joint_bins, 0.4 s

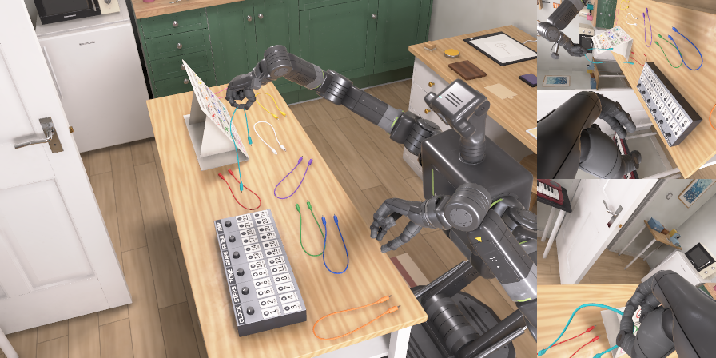R joints 127 50 -76 74 54 -103 50, 590 -446 366, 13 -11 -99, 73 -66 17, 0, tips 18 41 106, 20 49 106, 7 45 63, -10 43 56, -22 42 51. L joints 120 62 -57 103 117 -82 -54, 452 231 376, 64 -5 -77, 8 100 0, 24, tips 15 -27 124, 24 -66 125, 6 -66 126, -10 -40 66, -22 -39 60. Torso joints 176. Base. Camera 887 928 1213, -20 -75 -63, -95 31 -6

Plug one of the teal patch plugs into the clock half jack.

138 129 123 141 139 121 133 0 128 128 128 128 128 128 128 128 128 128 128 128 128 128 128 129 128 129 127 128 127 129 65 128 128 128 128 128 128 128 128 128 128 128 128 128 128 128 127 128 128 128
